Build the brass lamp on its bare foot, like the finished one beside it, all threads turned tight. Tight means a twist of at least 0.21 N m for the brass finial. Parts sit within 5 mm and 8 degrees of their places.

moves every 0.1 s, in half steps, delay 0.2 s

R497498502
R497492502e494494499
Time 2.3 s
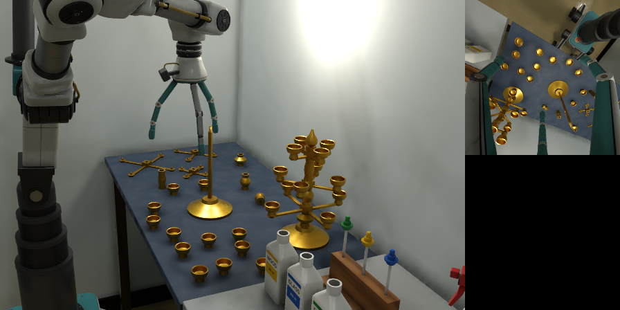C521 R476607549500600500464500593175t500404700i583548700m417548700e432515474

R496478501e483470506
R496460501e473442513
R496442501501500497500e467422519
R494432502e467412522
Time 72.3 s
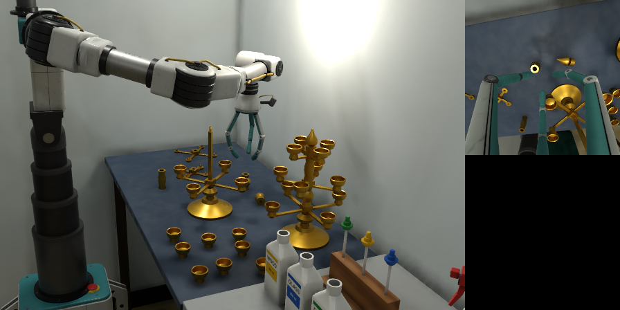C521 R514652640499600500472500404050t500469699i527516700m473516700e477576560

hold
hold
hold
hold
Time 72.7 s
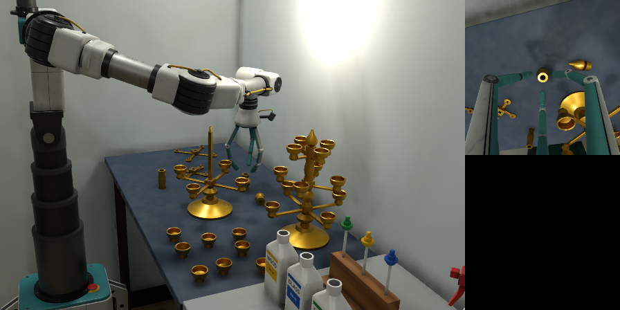C521 R515664645500600500468500405050t500469699i527516700m473516700e476581565

hold
R497518499
R497540499
R497558499
R498560501t500502500i497498500m503498500
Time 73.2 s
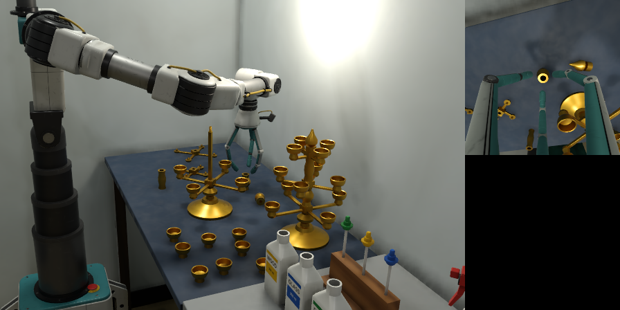C521 R515665645500600500468500405050t500469699i527516700m473516700e476581565

R497546502499502498500t500505500i495497500m505497500
R497528502i495497500
Rt500505500i496498500m503498500
Rt500504499i495497498m505497498
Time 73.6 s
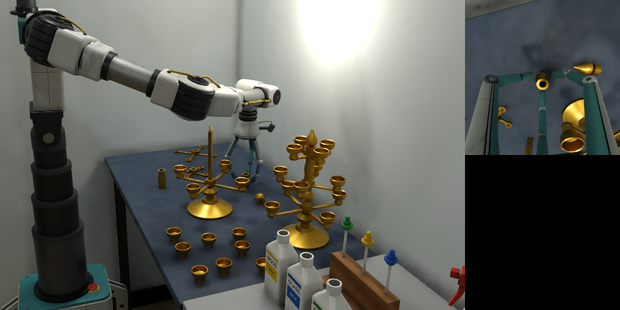C521 R515674645500600500468500405043t500472699i524514700m476514700e475585566

R497500499500500500500t500501500i499499500m501499500
Rt500502500i495497499m504498499
Rt500507498i490494497m510495497
Rt500512496i484491494m516491494
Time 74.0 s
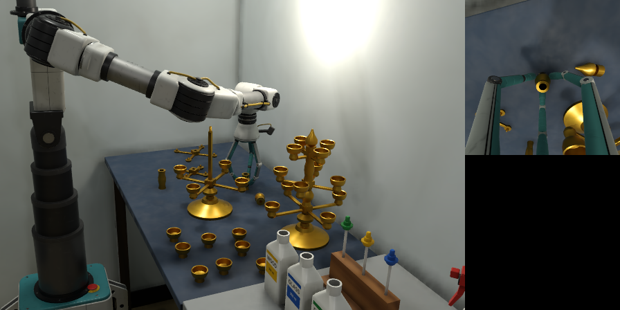C521 R515676645500600500468500405034t500477699i520511699m480511699e475586567

Rt500512496i483491494m517491494
R498494501m516491495
R498476501t500511497i484490494
R498456501
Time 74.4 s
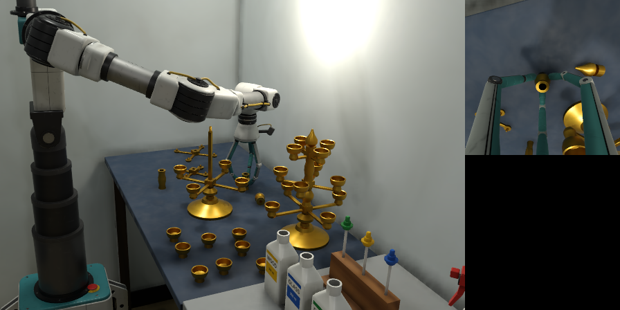C521 R515676645500600500468500405030t500479698i518511699m481510698e475586566

R498436501
R497428502
R496442501
hold
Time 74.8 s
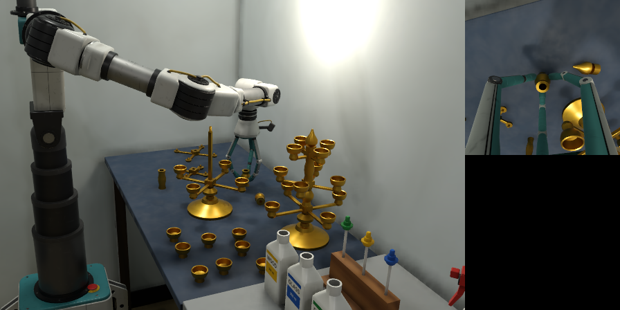C521 R515671645500600500468500405030t500479698i518511699m481510699e476584566

hold
R498492501
hold
hold
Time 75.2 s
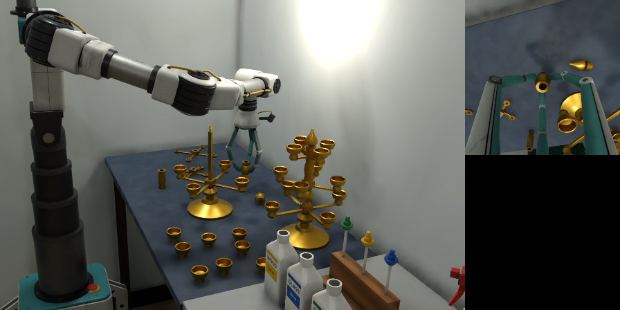C521 R515665645500600500468500405030t500479698i518511699m481510699e476581565

hold
R493464497
R488428489
R481386479
R474362467
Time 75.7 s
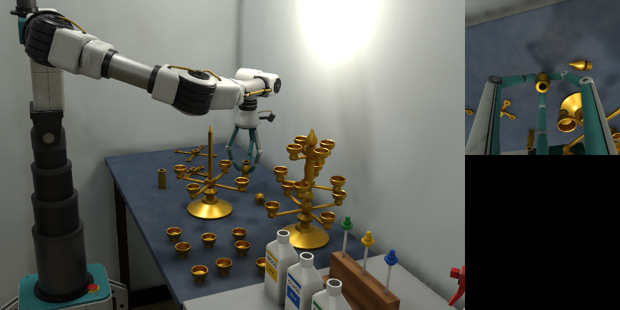C521 R514664644500600500468500405030t500479698i518511699m481510699e476581565

R466348455
R459344445i484489494m516492494
R451348432
R444356422
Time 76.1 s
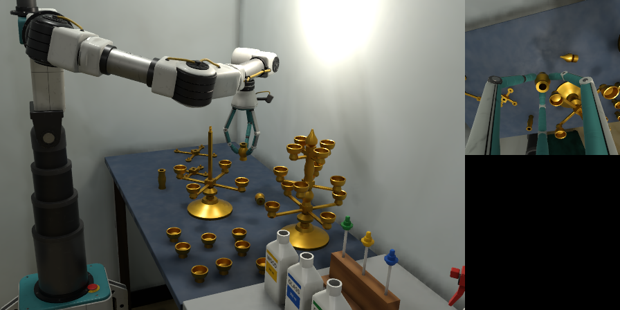C521 R512645640501600500468500405030t500479698i518511699m481510699e477573558

R435368411
R428380401
R420398392
R417416387499498503500
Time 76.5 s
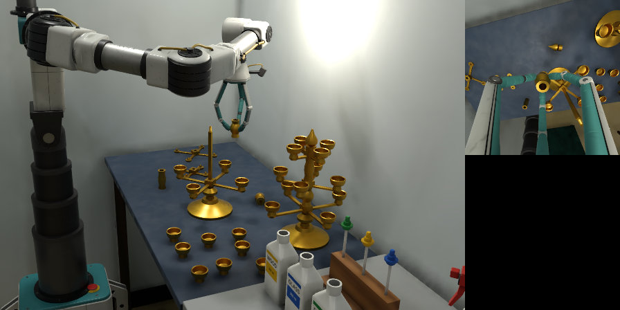C521 R504622629501600500468501405030t500479698i519510699m482511698e475564545

R425440396
R437462415
R458480446498500501500
hold
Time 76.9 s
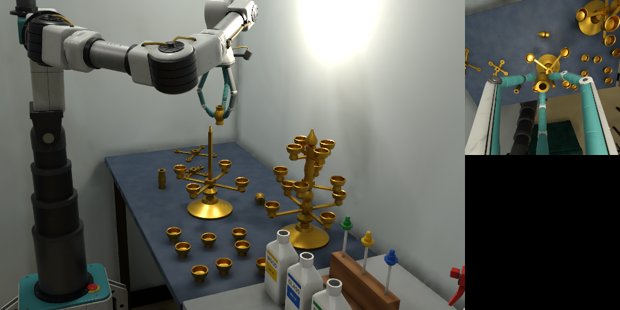C521 R492608611501600501468501405030t500479698i519510699m482511698e467558529

hold
hold
hold
R496510501
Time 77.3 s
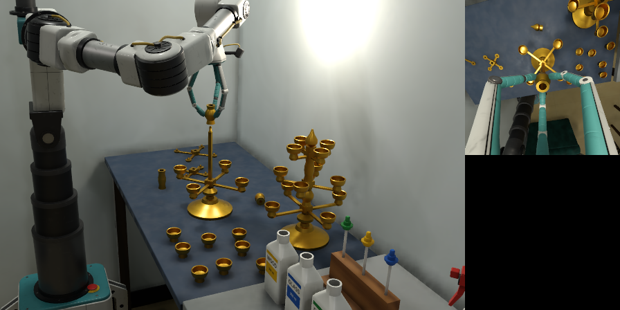C521 R487606605500600500468500405030t500479698i519510699m482511698e463558523

R496524501
R496536501
R498542501
R498548501
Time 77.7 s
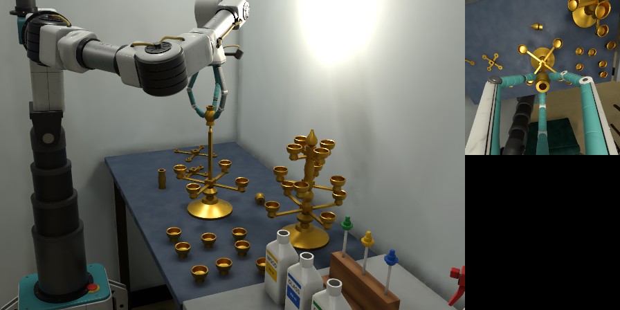C521 R486608604500600500468500405030t500479698i519510699m482511698e463558523

R498556501
R497576502
R496598501e486526485
R497612502
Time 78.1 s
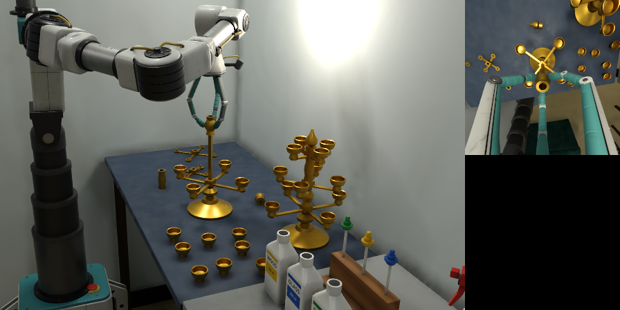C521 R487616604500600500468500405030t500479698i519510699m482511698e462561522

R497618499
R498618501
R497610499
R496588501
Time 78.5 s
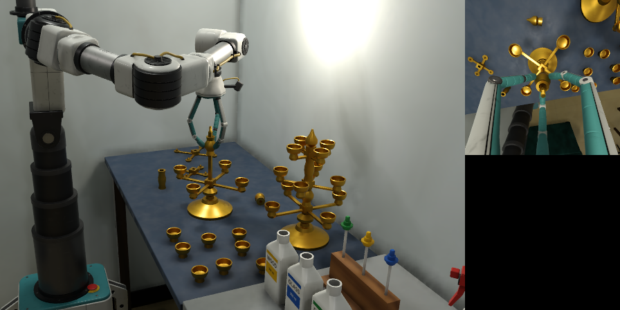C521 R487632604500600500468500405030t500479698i519510699m482511698e461566520

R496564501t500508498i487493496m511493497
R497536502t500503500i496497499m504498499
Rt500499500i501500500m500501500
Ri501500500m499501500
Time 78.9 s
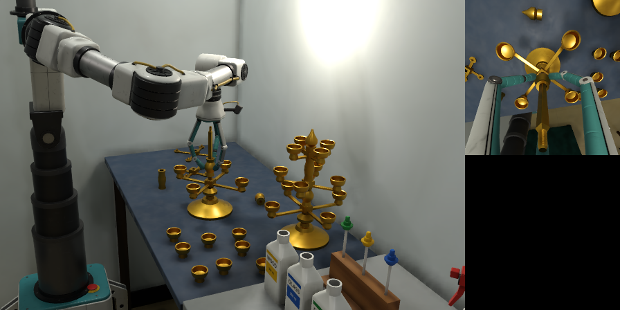C521 R487648604500600500468500405030t500478698i519510699m482511698e460571520

Rt500498500i501501500m499501500
Rt500498500i502501500m498501500
Rt500494500i506503500m495503500
Ri506503500m494503500
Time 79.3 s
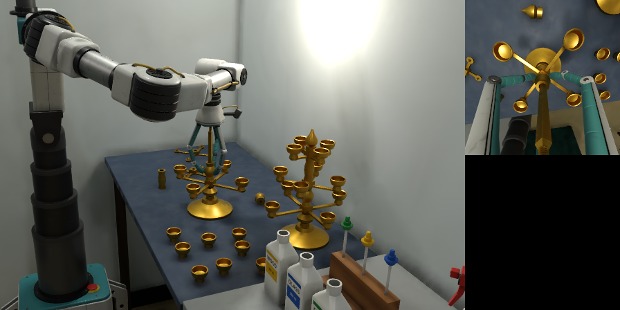C521 R487650604500600500468500405034t500476699i521511699m480512699e460572520

Rt500496500i504503500
Rt500498501
hold
hold
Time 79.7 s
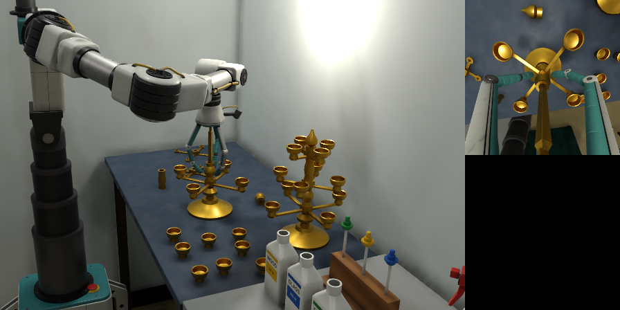C521 R487650604500600500468500405048t500470699i527515699m474515699e460572520

R498466501m499500500
R498432501
R498394501
R496372501
R497358502e507450500
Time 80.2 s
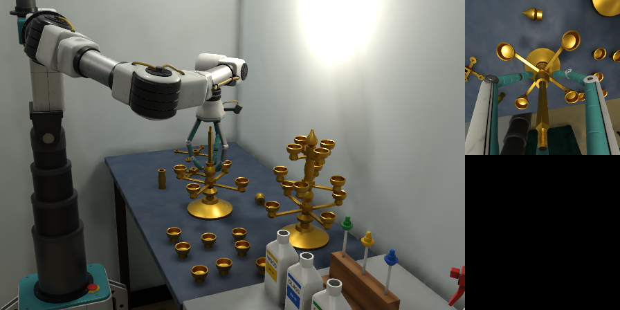C521 R487645604500600500468500405049t500469700i527515699m473515699e460571520

R495352503t500503500i498499500m502499500
R494350509i497498500
R493360522t500507498i491495498m508495498
R487400564t500501500i500500501m500500501
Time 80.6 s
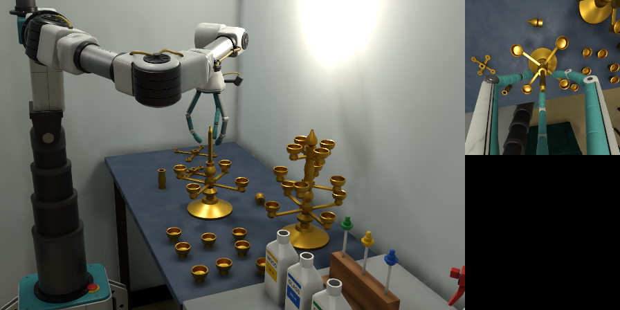C521 R487623604500600500468500405047t500471699i526515699m474515699e461564520

R479452607i502501501m499501501
R473502637i503502501
R471536650t500499500
R470556651500504500500
